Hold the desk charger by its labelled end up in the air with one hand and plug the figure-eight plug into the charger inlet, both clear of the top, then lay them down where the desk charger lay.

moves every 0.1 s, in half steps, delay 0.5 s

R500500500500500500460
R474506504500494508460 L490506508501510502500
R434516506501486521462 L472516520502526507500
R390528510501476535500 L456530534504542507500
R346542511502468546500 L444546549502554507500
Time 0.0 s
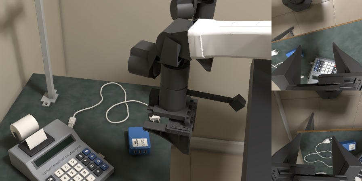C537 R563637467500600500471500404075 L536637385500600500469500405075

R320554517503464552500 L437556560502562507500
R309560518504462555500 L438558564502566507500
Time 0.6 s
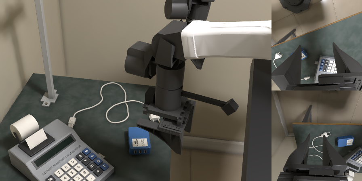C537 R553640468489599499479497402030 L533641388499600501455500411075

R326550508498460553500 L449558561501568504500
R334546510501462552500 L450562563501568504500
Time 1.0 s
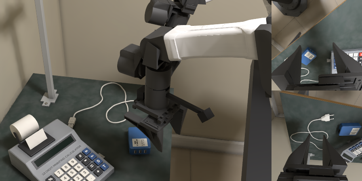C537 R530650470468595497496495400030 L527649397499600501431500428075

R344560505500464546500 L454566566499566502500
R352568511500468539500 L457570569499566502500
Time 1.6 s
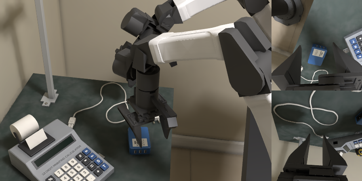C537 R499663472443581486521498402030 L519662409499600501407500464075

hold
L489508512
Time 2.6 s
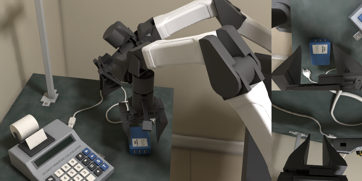C537 R479673475433571479532503405030 L514672418500600501400500492075

R488584482500498492500
R491578481
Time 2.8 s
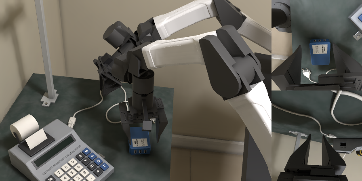C537 R479673474432571479532503405027 L514672418500600501400500492075

R490564485501500496500
R491546485501500498500
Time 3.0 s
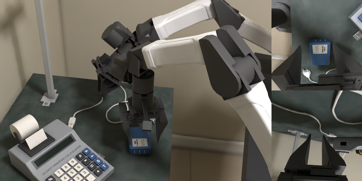C537 R477674473432570477534502406027 L514672418500600501400500493075

hold
R499522489
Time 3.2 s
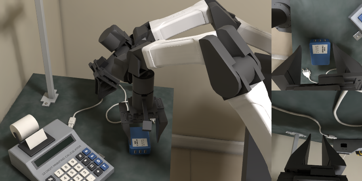C537 R475677472432569476535502406027 L514672418500600501400500493075

hold
R502522492501502498489
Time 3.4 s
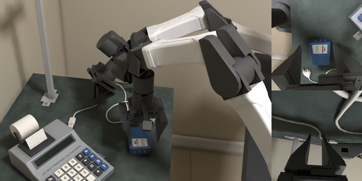C537 R474682472433570476535501406027 L514672418500600501400500493075

R503526495
R505534495501502496479
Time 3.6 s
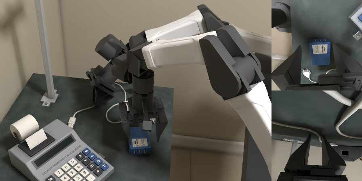C537 R473684471433570476535502406027 L514672418500600501400500493075

R507536498
hold
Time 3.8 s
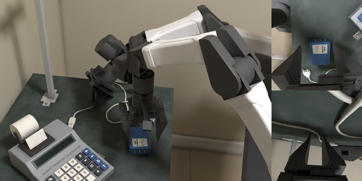C537 R473684471433570476536502407027 L514672418500600501400500493075

R507508504500496500500
R507464514502488507500
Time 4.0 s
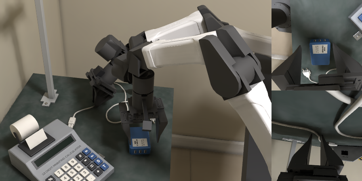C537 R473684471433570476536502407016 L514672418500600501400500493075

R527438530507482506500
R559424544508478502500
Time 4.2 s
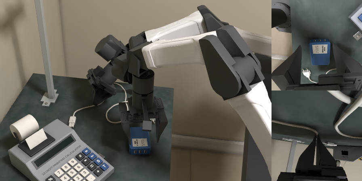C537 R473684471433570476535502406001 L514672418500600501400500493075

R581420563511478499500
R582422573510480501500
R582436575510482501500
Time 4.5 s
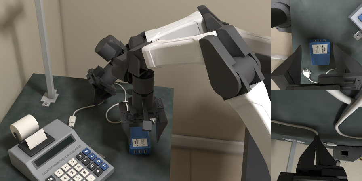C537 R473684471432570476535502406000 L514672419500600501400500493075

R586454572511480499500
R600476570510482494500
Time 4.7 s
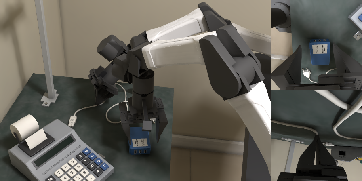C537 R476684472434571474539503408000 L514672419500600501400500493075

R611490566507484487500
R604492560505488487500
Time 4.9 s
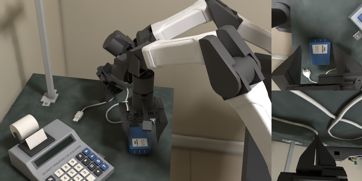C537 R484681476439574473543503410000 L514672418500600501400500493075

R584488551504492491500
R557482534
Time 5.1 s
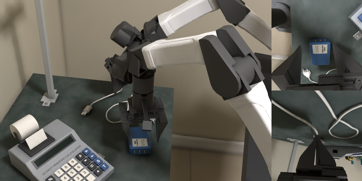C537 R490677483440576473545504411000 L514672419500600501400500493075

hold
R514478504499496502500
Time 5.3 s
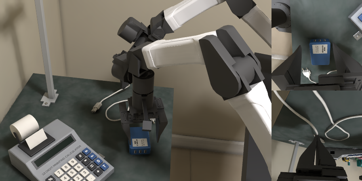C537 R498677488444579473548505413000 L514672419500600501400500493075

hold
R501478498499498504530
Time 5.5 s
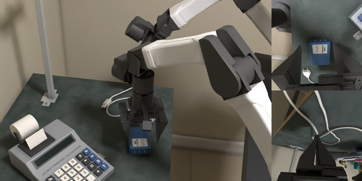C537 R507678493449582474550503413000 L514672419500600501400500493075

hold
hold
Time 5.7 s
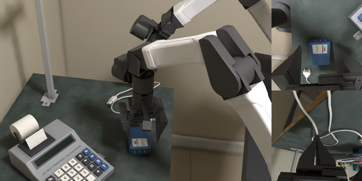C537 R511679496450583474550503414000 L514672419500600501400500493075

hold
hold
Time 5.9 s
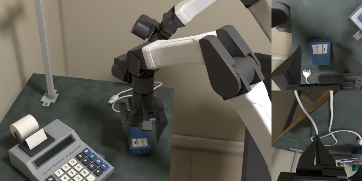C537 R512679496451583474551503414000 L514672419500600501400500493075

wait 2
R503490495502488501500
R505506487505474495500
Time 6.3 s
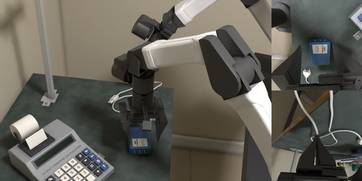C537 R512679496451583474551503414000 L514672419500600501400500493075

R499516481508458492500
R483518477511448490500
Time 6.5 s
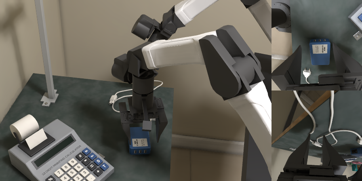C537 R512679496451583474551503414030 L514672419500600501400500493075

R470522473513440491500
R471528470513436489500
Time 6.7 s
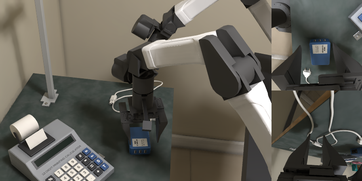C537 R512679496451583474551503414030 L514672419500600501400500493075

R471526468513440491500
R463520469512444495500
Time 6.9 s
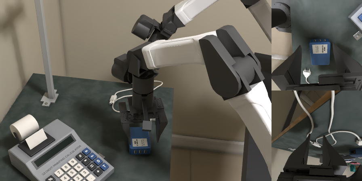C537 R513679495452584473554504416030 L514672419500600501400500493075

R456514472511456499500
R455512476508466502500
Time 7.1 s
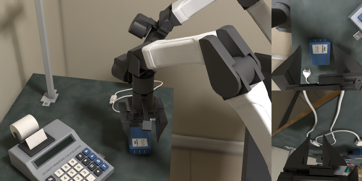C537 R509678495455584471563507422030 L514672419500600501400500493075

R470514480504476501500
R490518485
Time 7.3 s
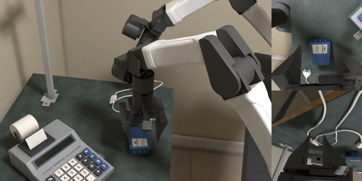C537 R505678493459585469572510432030 L514672419500600501400500493075

hold
hold
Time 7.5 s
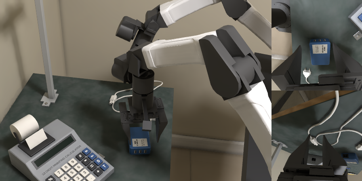C537 R500678492462586467580513441030 L514672419500600501400500493075

R509524490498494493516 L494512507
R495526488492490500500 L491524512503506505500
